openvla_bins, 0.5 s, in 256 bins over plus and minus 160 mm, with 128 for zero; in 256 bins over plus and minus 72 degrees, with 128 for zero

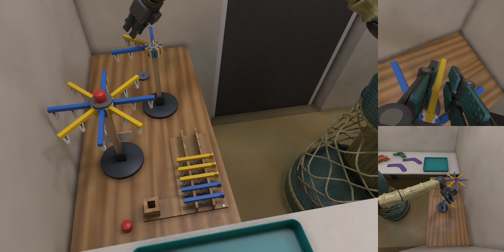R -186 -331 868, -50 25 83, 56 -63 53, 21. Base. Camera 1497, 0 -65 -76

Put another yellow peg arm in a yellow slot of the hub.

180 168 68 128 118 117 48 128 128 128
